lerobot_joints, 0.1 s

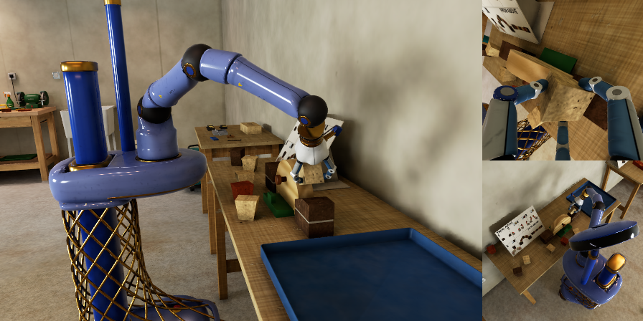R joints 65 60 31 64 10 76 52, 506 -309 167, 25 59 -77, -10 -77 -63, 57, tips 0 -33 145, 32 19 146, -34 20 146. Torso joints 583. Base. Camera 134 -1241 453, 17 96 -24, 98 -18 -3
{"j1.pos": 65.4, "j2.pos": 60.4, "j3.pos": 30.8, "j4.pos": 64.5, "j5.pos": 10.1, "j6.pos": 76.0, "j7.pos": 51.7, "grip.pos": 40, "thumb_x.pos": 0.0, "thumb_y.pos": -33.3, "thumb_z.pos": 145.4, "index_x.pos": 31.7, "index_y.pos": 18.6, "index_z.pos": 145.8, "middle_x.pos": -34.2, "middle_y.pos": 20.3, "middle_z.pos": 146.2, "t1.pos": 583.4, "forward.pos": 0.0, "left.pos": 0.0, "turn_left.pos": 0.0}

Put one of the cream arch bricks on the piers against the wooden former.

{"j1.pos": 65.5, "j2.pos": 60.3, "j3.pos": 30.8, "j4.pos": 64.7, "j5.pos": 10.1, "j6.pos": 75.8, "j7.pos": 51.6, "grip.pos": 30, "thumb_x.pos": -1.0, "thumb_y.pos": -19.3, "thumb_z.pos": 140.4, "index_x.pos": 3.2, "index_y.pos": 7.9, "index_z.pos": 134.5, "middle_x.pos": -0.3, "middle_y.pos": 6.1, "middle_z.pos": 130.4, "t1.pos": 583.5, "forward.pos": 0.0, "left.pos": 0.0, "turn_left.pos": 0.0}
